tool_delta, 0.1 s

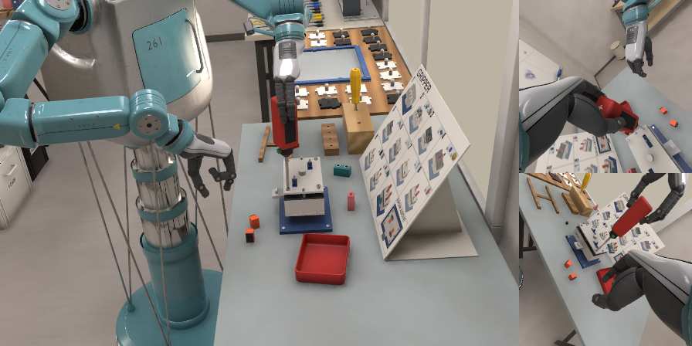R -139 606 980, 0 100 0, 92 0 40, 17, tips 15 24 124, 15 69 125, 7 44 74. L 13 502 1092, 0 100 -1, 2 1 100, 35, tips 29 -22 124, 21 -76 126, 5 -68 124. Base. Camera 1599, -4 51 86, 100 9 0

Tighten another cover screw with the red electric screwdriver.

R500500500500500500501t500500500i500500500m500500500 L501501506499500502485t485479495i501518497m501505499 B500500500
